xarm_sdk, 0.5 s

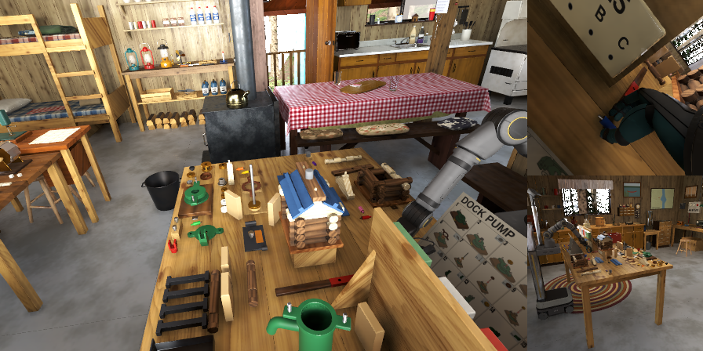R 549 -35 817, -6 0 -100, 99 13 -6, 25, tips 12 21 105, 18 58 106, 3 59 105. Base. Camera 935 559 1545, -6 -87 -49, -99 11 -6
arm.set_servo_cartesian([549.4, -35.0, 816.7, -176.3, -0.5, 97.2])
arm.set_gripper_position(264)
arm.move_thumb(12.5, 20.8, 104.6)
arm.move_index(17.7, 58.5, 105.5)
arm.move_middle(3.3, 58.5, 105.1)
base.move(0.0, 0.0, 0.0)

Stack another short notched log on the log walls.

arm.set_servo_cartesian([550.0, -35.2, 812.4, -176.4, -0.1, 97.2])
arm.set_gripper_position(200)
arm.move_thumb(12.5, 25.0, 104.7)
arm.move_index(17.7, 54.3, 105.4)
arm.move_middle(3.1, 54.8, 105.1)
